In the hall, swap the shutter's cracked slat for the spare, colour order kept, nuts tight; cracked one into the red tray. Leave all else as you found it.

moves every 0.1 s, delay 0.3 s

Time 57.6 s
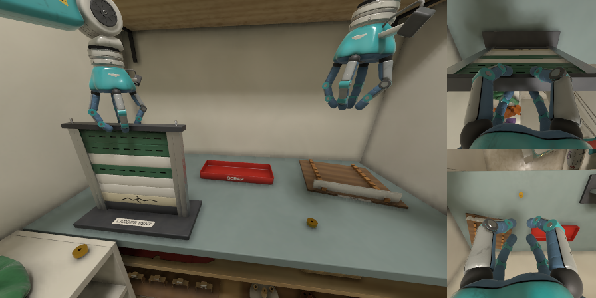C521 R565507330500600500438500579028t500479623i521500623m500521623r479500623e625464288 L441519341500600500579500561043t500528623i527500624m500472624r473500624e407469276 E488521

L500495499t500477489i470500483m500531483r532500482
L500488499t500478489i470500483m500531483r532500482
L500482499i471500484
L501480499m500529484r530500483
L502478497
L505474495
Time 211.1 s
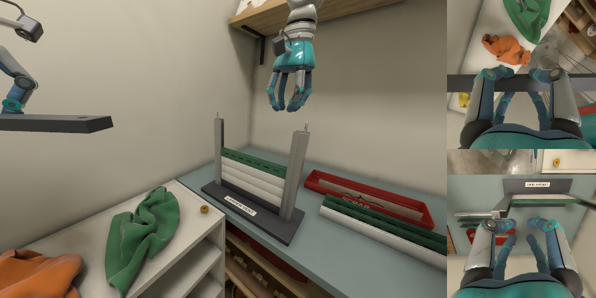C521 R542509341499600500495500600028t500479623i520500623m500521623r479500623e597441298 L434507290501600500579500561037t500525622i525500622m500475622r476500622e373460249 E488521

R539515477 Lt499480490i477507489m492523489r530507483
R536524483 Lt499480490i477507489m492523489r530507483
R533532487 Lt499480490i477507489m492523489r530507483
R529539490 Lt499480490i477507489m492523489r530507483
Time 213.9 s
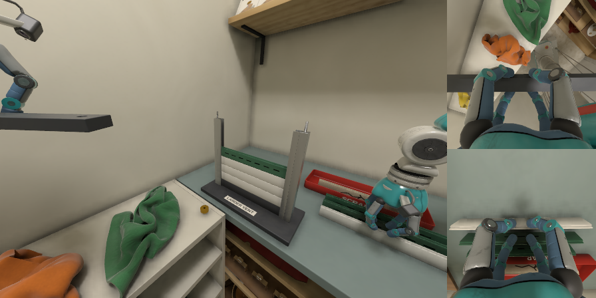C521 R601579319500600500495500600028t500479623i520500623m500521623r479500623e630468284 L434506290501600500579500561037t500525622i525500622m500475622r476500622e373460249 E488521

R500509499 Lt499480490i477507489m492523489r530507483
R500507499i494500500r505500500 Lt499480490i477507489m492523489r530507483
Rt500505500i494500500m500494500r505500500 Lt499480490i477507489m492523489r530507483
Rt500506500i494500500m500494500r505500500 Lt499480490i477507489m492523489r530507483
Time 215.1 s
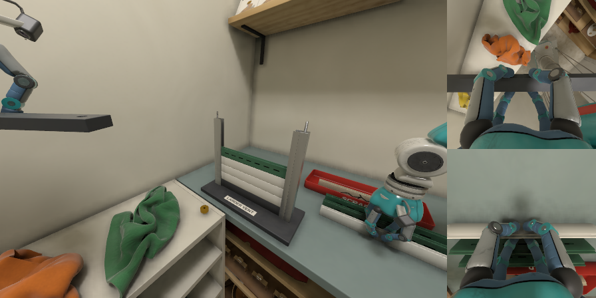C521 R602585319500600499494500600011t500488622i512500623m500513623r488500622e629472285 L434506290501600500579500561037t500525622i525500622m500475622r476500622e373460249 E488521

R497454499e509472484 Lt499480490i477507489m491523489r530507483
R494450498 Lt499480490i477507489m491523489r530507483
R491448498 Lt499480490i477507489m491523489r530507483
R489447499499500499500 Lt499480490i477507489m491523489r530507483
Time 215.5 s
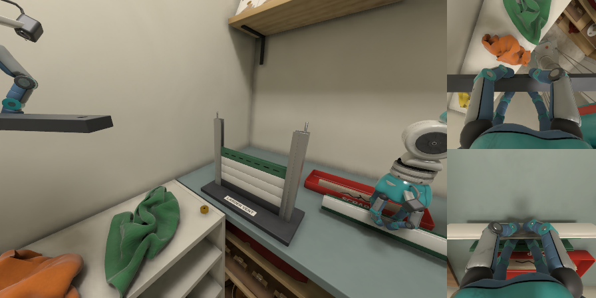C521 R601574319500600500494500600011t500488622i512500623m500513623r488500622e631466282 L434507290501600500579500561037t500525622i525500622m500475622r476500622e373460249 E488521

R488447498 Lt499480490i477507489m491523489r530507483
R487447498 Lt499480490i477507489m491523489r530507483
R488448498499500500500 Lt499480490i477507489m491523489r530507483
R488449498e500485491 Lt499480490i477507489m491523489r530507483
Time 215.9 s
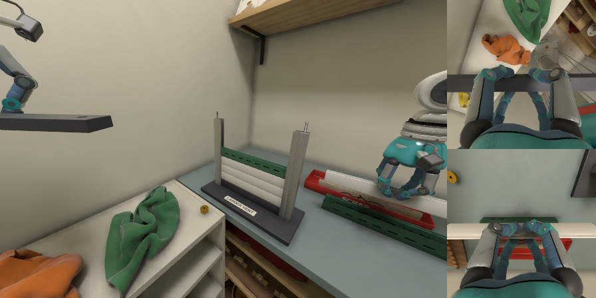C521 R597548319501600499494501600011t500488622i512500623m500513623r488500622e636454272 L434506290501600500579500561037t500525622i525500622m500475622r476500622e373460249 E488521

R487449499499500499500 Lt499480490i477507489m491523489r530507483
R486450500499500499500 Lt499480490i477507489m491523489r530507483
R483455502 Lt499480490i477507489m491523489r530507483
R479461506499500500500 Lt499480490i477507489m491523489r530507483
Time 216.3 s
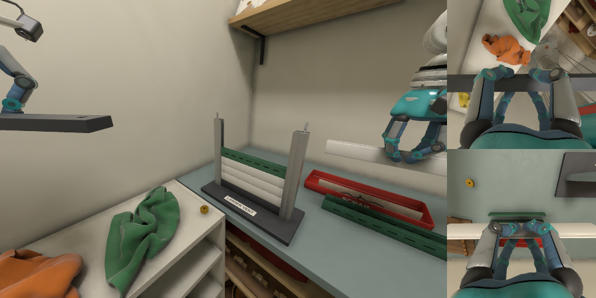C521 R591526319502600498494502600011t500488622i512500623m500513623r488500622e636448267 L434507290501600500579500561037t500525622i525500622m500475622r476500622e373460249 E488521

R474468510 Lt499480490i477507489m491523489r530507483
R469475514 Lt499480490i477507488m491523489r530507482
R465483517e473487527 Lt499480490i477507488m491523489r530507482
R460490521e467488531 Lt499480490i477507489m491523489r530507483
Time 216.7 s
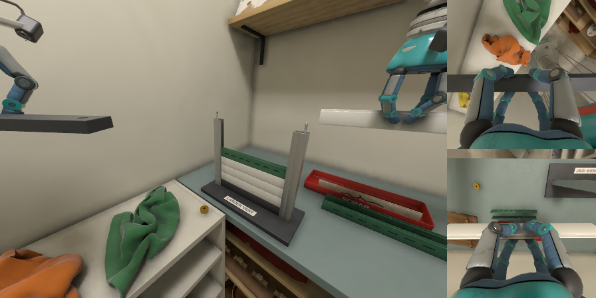C521 R584510321502600497494503600011t500488622i512500623m500513623r488500622e634445269 L434507290501600500579500561037t500525622i525500622m500475622r476500622e373460249 E488521

R457494524500500500500e462492533 Lt499480490i477507489m491523489r530507483
R455497525 Lt499480490i477507489m491523489r530507483
R455498526 Lt499480490i477507489m491523489r530507483
R455498526t500517490i472501480m501473481r526501482 Lt499480490i477507489m491523489r530507483
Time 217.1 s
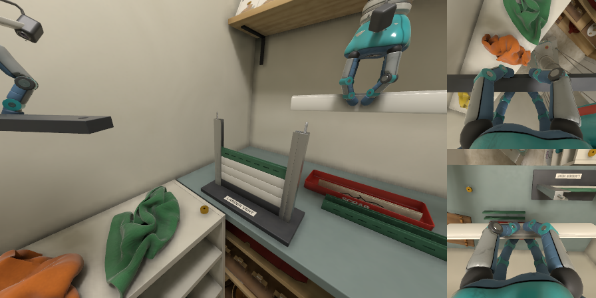C521 R565504330503600496494504600011t500488622i512500623m500513623r488500622e618439284 L434507290501600500579500561037t500525622i525500622m500475622r476500622e373460249 E488521

R455498525 Lt499480490i477507489m491523489r530507483
R455498525i472501479m501473481r526501481 Lt499480490i477507488m491523489r530507482
R456499525500500500500i472501479m501473481r526501481e451507519 Lt499480490i477507488m491523489r530507482
R458500524i472501479m501473481r526501481e450509516 Lt499480490i477507489m491523489r530507483
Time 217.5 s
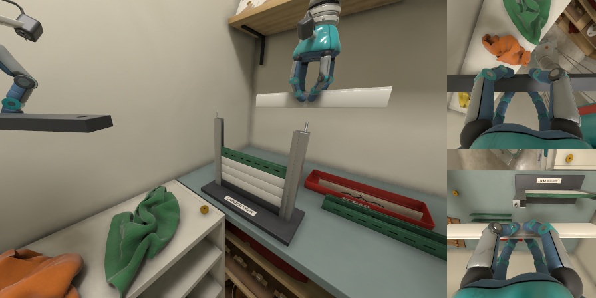C521 R544504342503600496494504600011t500488622i512500623m500513623r488500622e599440297 L434506290501600500579500561037t500525622i525500622m500475622r476500622e373460249 E488521

R464504520i472501480m501473481r526501481e456512512 Lt499480490i477507489m491523489r530507483
R476511513i472501480m501473481r526501481e471513508 Lt499480490i477507489m491523489r530507483
R488516507i472501480m501473481r526501481 Lt499480490i477507488m491523489r530507482
R496517503i472501480m501473481r526501481 Lt499480490i477507488m491523489r530507482
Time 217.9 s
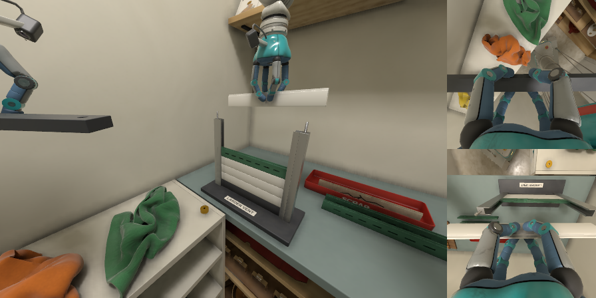C521 R528505352503600496494504600011t500488622i512500623m500513623r488500622e582442303 L434507290501600500579500561037t500525622i525500622m500475622r476500622e373460249 E488521

R499515500i472501480m501473481r526501481 Lt499480490i477507489m491523489r530507483
R500507499i472501480m501473481r526501481 Lt499480490i477507489m491523489r530507483
Ri472502480m501473481r526502481 Lt499480490i477507489m491523489r530507483
Ri472502480m501473481r526502481 Lt499480490i477507488m491523489r530507482
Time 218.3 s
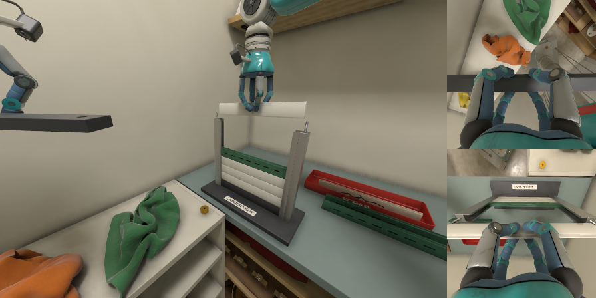C521 R522513355503600496494504600011t500488622i512500623m500513623r488500622e573449306 L434506290501600500579500561037t500525622i525500622m500475622r476500622e373460249 E488521

Ri472502480m501473481r526502481 Lt499480490i477507488m491523489r530507482
Ri472502480m501473481r526502481 Lt499480490i477507488m491523489r530507482
Ri472502480m501473481r526502481 Lt499480490i477507489m491523489r530507483
R500499499i472502480m501473481r526502481 Lt499480490i477507489m491523489r530507483
R500503499501500501500i472502480m501473481r526502481 Lt499480490i477507488m491523489r530507482
R500506500501500502500i472502480m501473481r526502481 Lt499480490i477507488m491523489r530507482
R500506500i472502480m501473481r526502481 Lt499480490i477507488m491523489r530507482
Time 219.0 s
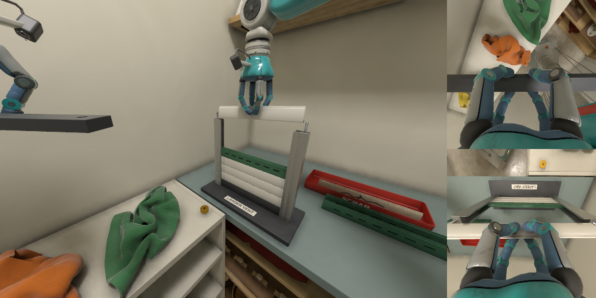C521 R522514355503600497494504600011t500488622i512500623m500513623r488500622e574449306 L434507290501600500579500561037t500525622i525500622m500475622r476500622e373460249 E488521

R500506500i472502480m501473481r526502481 Lt499480490i477507489m491523489r530507483
R499507500i472502480m501473481r526502481 Lt499480490i477507489m491523489r530507483
R500508499i472502480m501473481r526502481 Lt499480490i477507488m491523489r530507482
R501511498502500502500i472502480m501473481r526502481 Lt499480490i477507488m491523489r530507482
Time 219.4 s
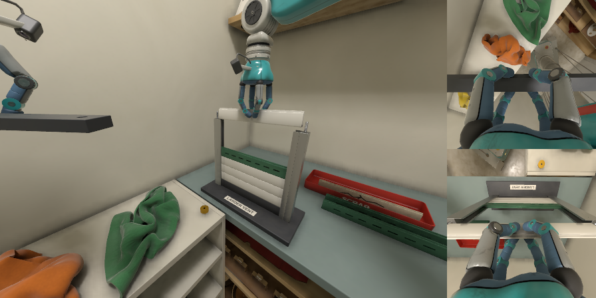C521 R522516355501600497494503600011t500488622i512500623m500513623r488500622e574450306 L434507290501600500579500561037t500525622i525500622m500475622r476500622e373460249 E488521

R502516498503500503500i472502480m501473481r526502481 Lt499480490i477507488m491523489r530507482
R502522498i472502480m501473481r526502481e504507502 Lt499480490i477507488m491523489r530507482
R501527498i472502480m501473481r526502481 Lt499480490i477507488m491523489r530507482
R500532499i472502480m501473481r526502481 Lt499480490i477507488m491523489r530507482
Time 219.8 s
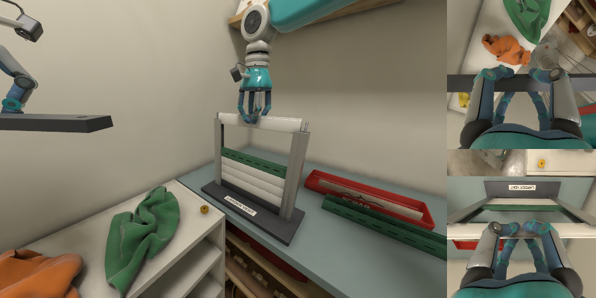C521 R522522355499600499494501600011t500488622i512500623m500513623r488500622e577453307 L434507290501600500579500561037t500525622i525500622m500475622r476500622e374460249 E488521

R500532500i472502480m501473481r526502481 Lt499480490i477507488m491523489r530507482
R500523500i472502480m501473481r526502481 Lt499480490i477507488m491523489r530507482
R500514499i472502480m501473481r526502481 Lt499480490i477507488m491523489r530507482
R500510499i472502480m501473481r526502481 Lt499480490i477507488m491523489r530507482
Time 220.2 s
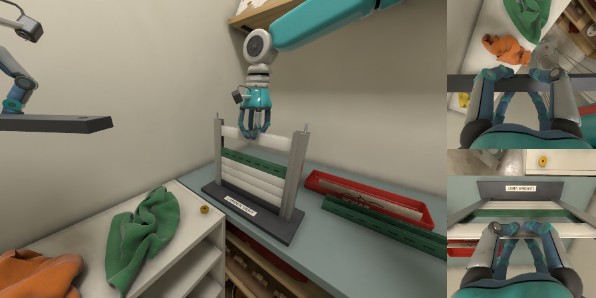C521 R522533355498600500494500600011t500488622i512500623m500513623r488500622e576458308 L434507290501600500579499561037t500525622i525500622m500475622r476500622e373460249 E488521

R501507499i472502480m501473481r526502481 Lt499480490i477507488m491523489r530507482
R501503499i472502480m501473481r526502481 Lt499480490i477507488m491523489r530507482
R500499499i472502480m501473481r526502481 Lt499480490i477507488m491523489r530507483
Ri472502480m501473482r526502481 Lt499480490i477507488m491523489r530507483
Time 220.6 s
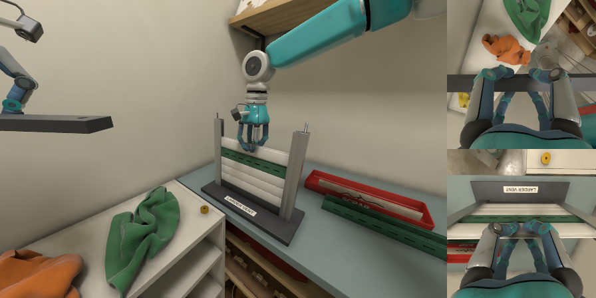C521 R522542355498600500494500600011t500488622i512500623m500513623r488500622e575463309 L434507290501600500579500561037t500525622i525500622m500475622r476500622e373460249 E488521

Ri472502480m502473482r526503481 Lt499480490i477507488m491523489r530507482
Rt500510494i482502489m501483490r517502490 Lt499480490i477507488m491523489r530507482
R500499499500501500500t500502499i497500499m500497499r503500499 Lt499480490i477507488m491523489r530507482
Rt500499500i501500500m500501500r499500500 Lt499480490i477507488m491523489r530507483
Rt500498500i502500500m500502500r498500500 Lt499480490i477507488m491523489r530507483
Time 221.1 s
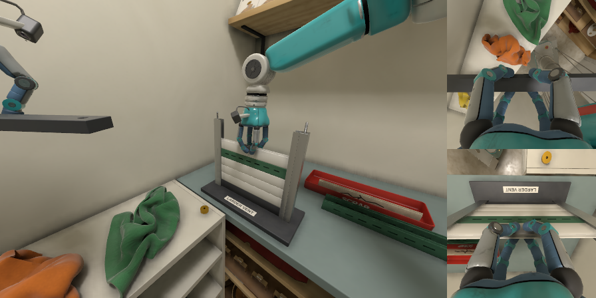C521 R522543355498600500494500600011t500488622i512500623m500513623r488500622e575463309 L434507290501600500579500561037t500525622i525500622m500475622r476500622e373460249 E488521

R501499499500499500500t500497500i503500500m500503500r497500500 Lt499480490i477507488m491523489r530507482
Rt500495500i507500500m500506500r495500500 Lt499480490i477507488m491523489r530507482
R500495499t500493500i507500500m500507500r494500500 Lt499480490i477507488m491523489r530507482
R500486499m500505500 Lt499480490i477507488m491523489r530507483
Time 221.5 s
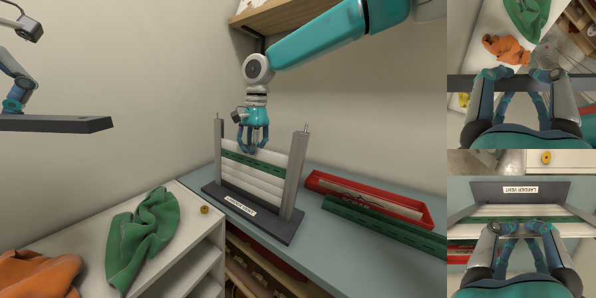C521 R522543355498600500494500600017t500485623i515500623m500515623r485500623e575463309 L434507290501600500579500561037t500525622i525500622m500475622r476500622e373460249 E488521

R501475498t500498500i502500500m500502500e502483497 Lt499480490i477507488m491523489r530507483
R503462496 Lt499480490i477507488m491523489r530507483
R505453494 Lt499480490i477507488m491523489r530507482
R509450492 Lt499480490i477507488m491523489r530507482
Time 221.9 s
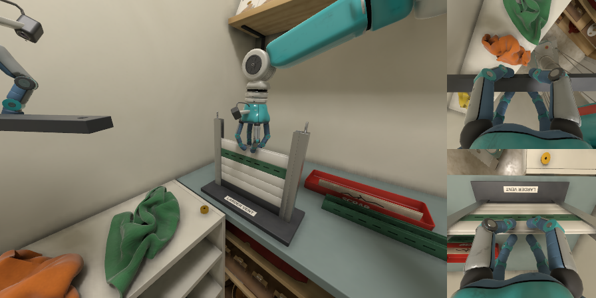C521 R522539355498600500494500600029t500479623i521500623m500521623r480500623e576462309 L434507290501600500579500561037t500525622i525500622m500475622r476500622e373460249 E488521

R513453489 Lt499480490i477507488m491523489r530507483
R520462485e524475487 Lt499480490i477507488m491523489r530507483
R529472481 Lt499480490i477507488m491523489r530507483
R537484477 Lt499480490i477507488m491523489r530507482
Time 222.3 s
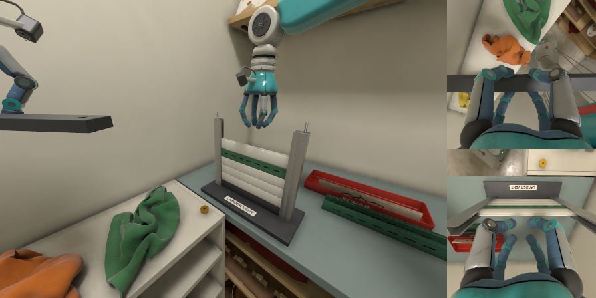C521 R525519353498600500494500600028t500479623i521500623m500521623r479500623e580451306 L434507290501600500579500561037t500525622i525500622m500475622r476500622e373460249 E488521

R543492475 Lt499480490i477507488m491523489r530507482
R546497473500501499500 Lt499480490i477507488m491523489r530507483
R547499473e542494475 Lt499480490i477507488m491523489r530507483
R545502475 Lt499480490i477507488m491523489r530507483
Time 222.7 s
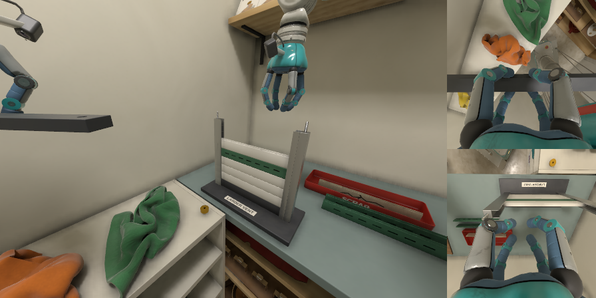C521 R539509344498600500494500600028t500479623i521500623m500521623r479500623e594442300 L434506290501600500579500561037t500525622i525500622m500475622r476500622e373460249 E488521

R543508477 Lt499480490i477507488m491523489r530507483
R541516481 Lt499480490i477507488m491523489r530507483
R538523487500500499500 Lt499480490i477507488m491523489r530507483
R534531491 Lt499480490i477507488m491523489r530507483
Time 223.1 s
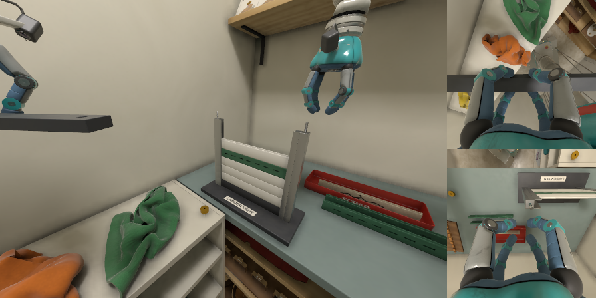C521 R559510334499600500495500600028t500479623i521500623m500521623r479500623e613440289 L434507290501600500579499561037t500525622i525500622m500475622r476500622e373460249 E488521

R531538494 Lt499480490i477507488m491523489r530507483
R530542496e511512494 Lt499480490i477507488m491523489r530507483
R529544498 Lt499480490i477507488m491523489r530507483
R528544498 Lt499480490i477507488m491522489r530507483
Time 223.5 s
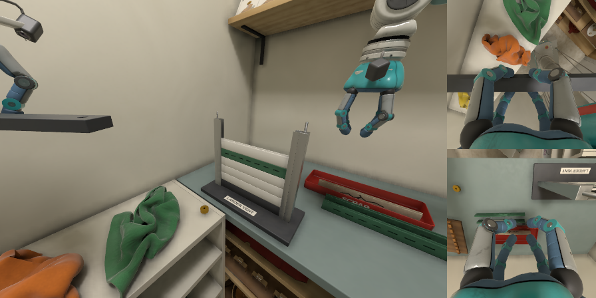C521 R575522328499600500495500600028t500479623i521500623m500521623r479500623e626445281 L434507290501600500579499561037t500525622i525500622m500475622r476500622e373460249 E488521

R529545498 Lt499480490i477507488m491522489r530507483
R529545498 Lt499480490i477507488m491523489r530507483
R529544498 Lt499480490i477507488m491523489r530507482
R529544498 Lt499480490i477507488m491522489r530507482
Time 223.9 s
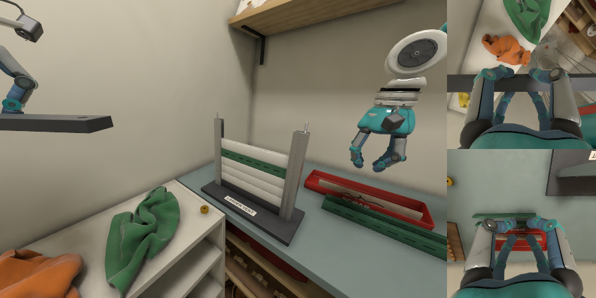C521 R589545327499600500495500600028t500479623i521500623m500521623r479500623e630454279 L434507290501600500579499561037t500525622i525500622m500475622r476500622e373460249 E488521

R528544498e499519507 Lt499480490i477507488m491522489r530507483
R524542498e496520510 Lt499480490i477507488m491522489r530507483
R518538498 Lt499480490i477507488m491522489r530507483
R510529499 Lt499480490i477507488m491522489r530507482
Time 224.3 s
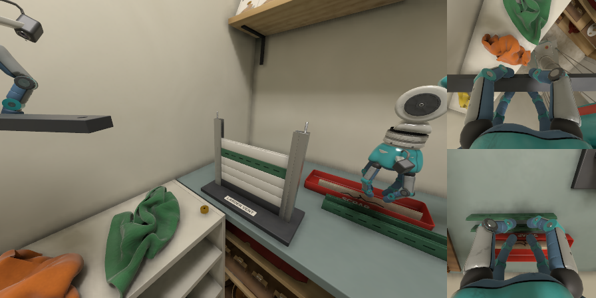C521 R600563327499600499495501600028t500479623i521500623m500521623r479500623e632460280 L434507290501600500579499561037t500525622i525500622m500475622r476500622e373460249 E488521

R504517499 Lt499480490i477507488m491522489r530507482
R500507499 Lt499480490i477507488m491522489r530507483
Lt499480490i477507488m491522489r530507483
R500498500500500499500 Lt499480490i477507488m491522489r530507483
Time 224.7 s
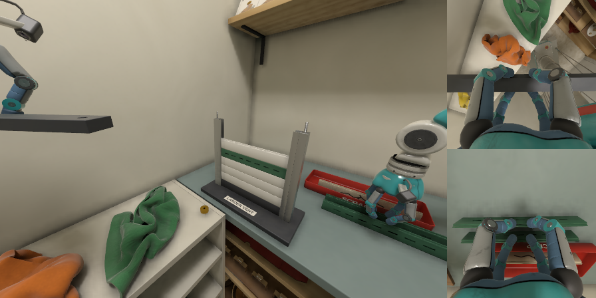C521 R607578326499600500494500600028t500479623i521500623m500521623r479500623e630468283 L434507290501600500579500561037t500525622i525500622m500475622r476500622e373460249 E488521

Lt499480490i477507488m491522489r530507482
Lt499480490i477507488m491522489r530507482
Lt499480490i477507488m491522489r530507482
R501500499 Lt499480490i477507488m491522489r530507483
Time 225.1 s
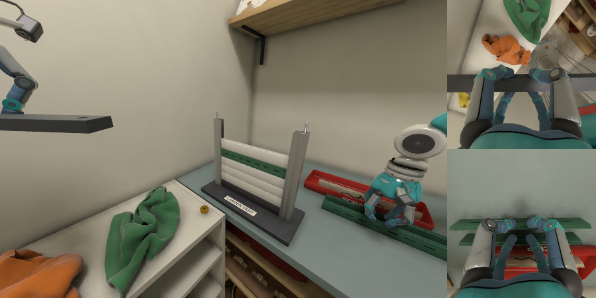C521 R607579326500600500495500600028t500479623i521500623m500521623r479500623e629470284 L434507290501600500579500561037t500525622i525500622m500475622r476500622e373460249 E488521

R504503499500499500500 Lt499480490i477507488m491522489r530507483
R505506499500498500500 Lt499480490i477507488m491522489r530507483
R503509500 Lt499480490i477507488m491522489r530507482
R501510500t500504500i495500500m500495500r504500500 Lt499480490i477507488m491522489r530507482
R501509499 Lt499480490i477507488m491522489r530507482
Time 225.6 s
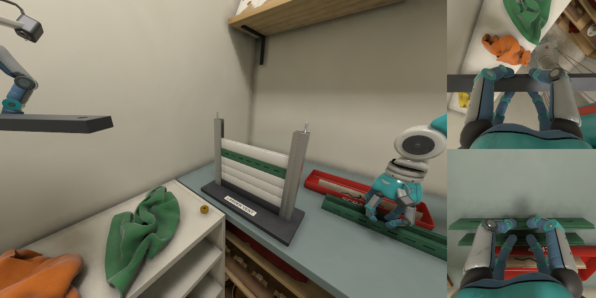C521 R608581326500600499493501600028t500479623i521500623m500521623r479500623e629470284 L434507290501600500579500561037t500525622i525500622m500475622r476500622e373460249 E488521

R501507499t500504500i494500500m500495500r504500500 Lt499480490i477507488m491522489r530507483
R500503499t500504500i494500499m500495500r505500500 Lt499480490i477507488m491522489r530507483
Rt500504500i494500499m500495500 Lt499480490i477507489m491522490r530507483
Rt500504500i496500500m500497500r505500500 Lt499480490i477507488m491522489r530507482
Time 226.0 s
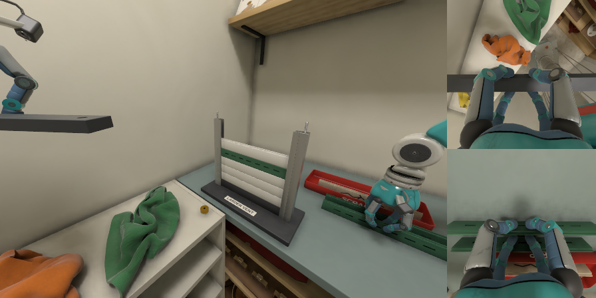C521 R609585326500600499493501600021t500482623i517500624m500517623r482500623e629473285 L434507290501600500579500561037t500525622i525500622m500475622r476500622e373460249 E488521

Rt500499500i499500500m500498499r501500500 Lt499480490i477507488m491522489r530507482
Rt500506497i489500494m500489494r510500495 Lt499480490i477507488m491522489r530507482
Rt500513492i479500487m500478487r520500488 Lt499480490i477507488m491522490r530507483
R500496500t500520488i471500479m500472480r527500481 Lt499480490i477507488m491522490r530507483
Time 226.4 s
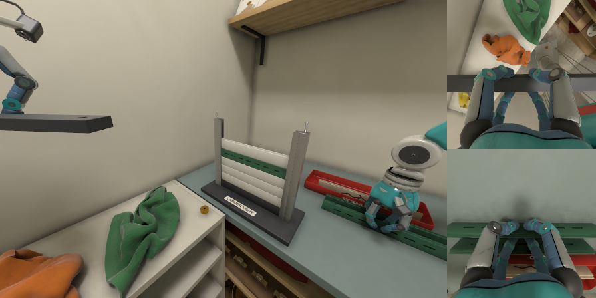C521 R608586326500600499493501600016t500485623i514500624m500515624r485500624e628474286 L434507290501600500579500561037t500525622i525500622m500475622r476500622e373460249 E488521

R500488500t500518489i473500481m500473482r525500483 Lt499480490i477507488m491522489r530507483
R500476499 Lt499480490i477507488m491522489r530507483
R500462498e508475488 Lt499480490i477507488m491522489r530507483
R497453498 Lt499480490i477507488m491522489r530507482
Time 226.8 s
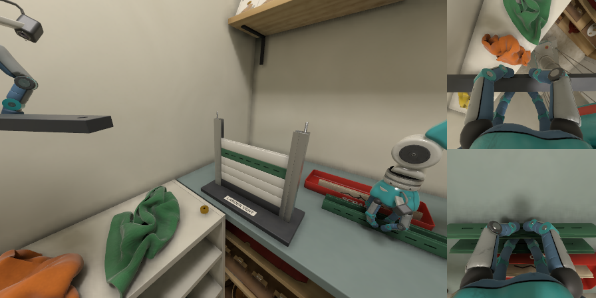C521 R608585326500600499493501600012t500487622i512500623m500513622r488500622e628474286 L434507290501600500579500561037t500525622i525500622m500475622r476500622e373460249 E488521

R492449498i473500481 Lt499480490i477507488m491522489r530507482
R489448497 Lt499480490i477507488m491522489r530507483
R487448496499500500500 Lt499480490i477507488m491522489r530507483
R486447496 Lt499480490i477507488m491522489r530507483
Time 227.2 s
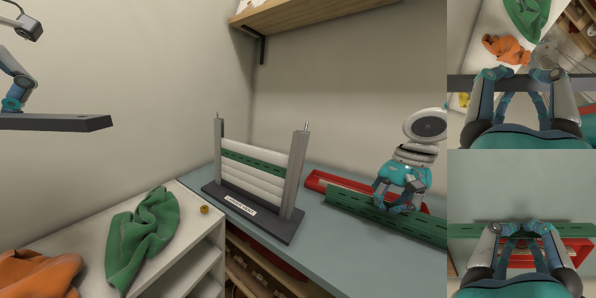C521 R607568326500600500493500600011t500488622i512500623m500512622r488500622e632464281 L434506290501600500579500561037t500525622i525500622m500475622r476500622e373460249 E488521

R485447496499500499500e503481487 Lt499480490i477507488m491522489r530507482
R485448496e501484490 Lt499480490i477507488m491522489r530507482
R485448496499501499500e501486490 Lt499480490i477507488m491522489r530507483
R485449496e499487493 Lt499480490i477507488m491522489r530507483
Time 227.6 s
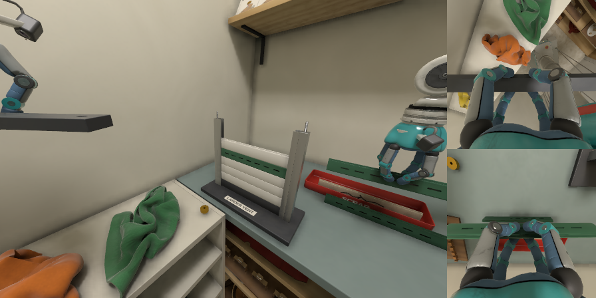C521 R602545325500600499493501600011t500488622i512500623m500512622r488500622e636455273 L434506290501600500579500561037t500525622i525500622m500475622r476500622e373460249 E488521

R484450497499500500500 Lt499480490i477507488m491522489r530507483
R481454499498500500500 Lt499480490i477507488m491522489r530507482
R477461503 Lt499480490i477507488m491522489r530507482
R472469508 Lt499480490i477507488m491522489r530507483
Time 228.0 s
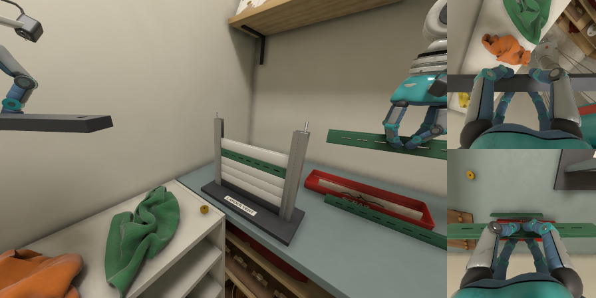C521 R595523324502600498494502600011t500488622i512500623m500512622r488500622e636449268 L434506290501600500579500561037t500525622i525500622m500475622r476500622e373460249 E488521

R467477512 Lt499480490i477507488m491522489r530507483
R461483515 Lt499480490i477507488m491522489r530507483
R457490518 Lt499480490i477507488m491522489r530507482
R454495520500500500500e463491532 Lt499480490i477507488m491522489r530507482
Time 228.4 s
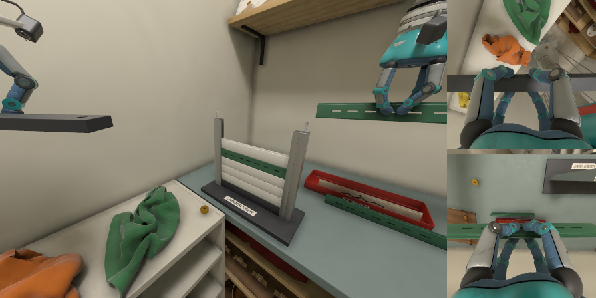C521 R584507326502600497494503600011t500488622i512500623m500512622r488500622e632444272 L434507290501600500579500561037t500525622i525500622m500475622r476500622e373460249 E488521

R453497522i473500480m501474482r524500484 Lt499480490i477507488m491522489r530507483
R452497523m501474482 Lt499480490i477507488m491522489r530507483
R452498522m501474482 Lt499480490i477507488m491522489r530507483
R452498522m501474482 Lt499480490i477507488m491522490r530507483
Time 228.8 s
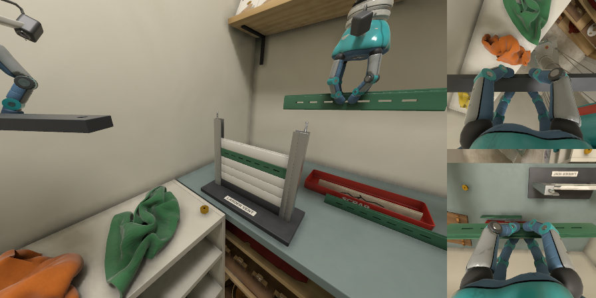C521 R562504336503600496494504600011t500488622i512500623m500512622r488500622e614439288 L434507290501600500579500561037t500525622i525500622m500475622r476500622e373460249 E488521

R453499522500500500500m501474482 Lt499480490i477507488m491522490r530507483
R453499521m502474482e450505519 Lt499480490i477507488m491522489r530507483
R455500521m502474482e450507515 Lt499480490i477507488m491522489r530507483
R462503518m502474482e457511511 Lt499480490i477507488m491522489r530507483
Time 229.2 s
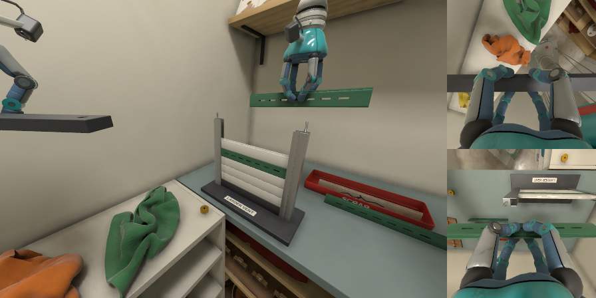C521 R541504346503600496494504600011t500488622i512500623m500512622r488500622e594441300 L434507290501600500579500561037t500525622i525500622m500475622r476500622e373460249 E488521

R475511511m502474482 Lt499480490i477507488m491522489r530507483
R487516506m502474482 Lt499480490i477507488m491522489r530507483
R495518502m502474482 Lt499480490i477507488m491522490r530507483
R499515500m502474482 Lt499480490i477507488m491522490r530507483
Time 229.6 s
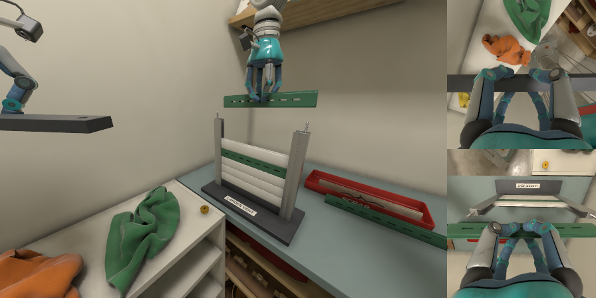C521 R524507354503600496494504600011t500488622i512500623m500512622r488500622e576446305 L434507290501600500579500561037t500525622i525500622m500475622r476500622e374460249 E488521

R500507499m502474482 Lt499480490i477507488m491522489r530507483
Rm502474482 Lt499480490i477507488m491522489r530507483
Rm502474482 Lt499480490i477507488m491522489r530507483
Rm502474482 Lt499480490i477507488m491522489r530507483
